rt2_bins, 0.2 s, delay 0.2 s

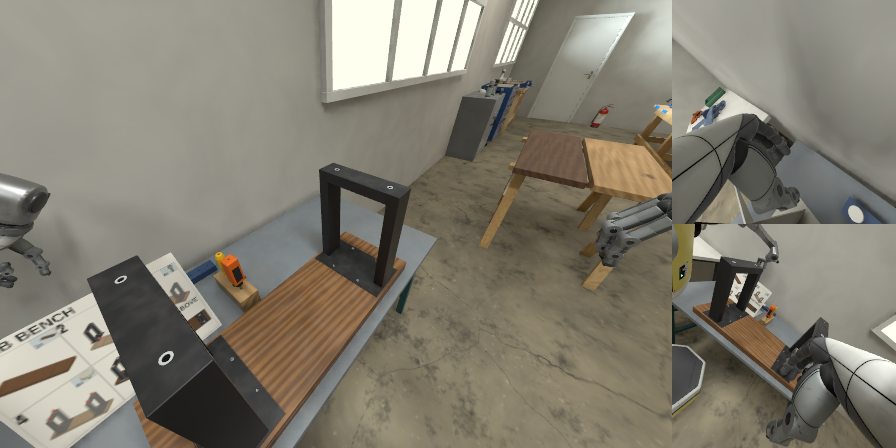R 336 -455 1181, 0 0 -100, 59 81 0, 68, tips 12 8 134, 24 93 135, 7 93 135, -12 94 131. L 535 761 976, 0 0 -100, 47 -88 0, 47, tips 13 -19 134, 26 -82 135, 7 -82 135, -11 -43 71. Base. Head -2 37. Camera 140 -2 1420, 79 -3 -61, -4 -100 0

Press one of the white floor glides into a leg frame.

0 128 128 128 128 128 128 87 128 128 128 128 128 128 128 128 128 128 128 128 128 128 128 128 128 128 139 128 128 128 128 128 128 128 128 128 128 128 128 129 131 125 128 128
